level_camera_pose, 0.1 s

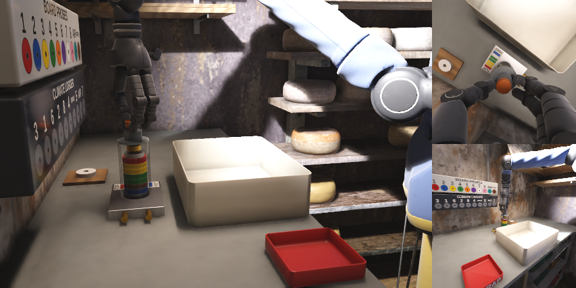R -188 159 869, 0 100 1, 68 1 -73, 34, tips 0 -29 177, 15 28 178, -15 28 178. Base. Camera 1222, 0 24 97, 100 1 0
R453540467500600501568501427034t500500500i500500500m500500500 B500500500

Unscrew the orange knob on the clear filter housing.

R453540467500600501532501405035
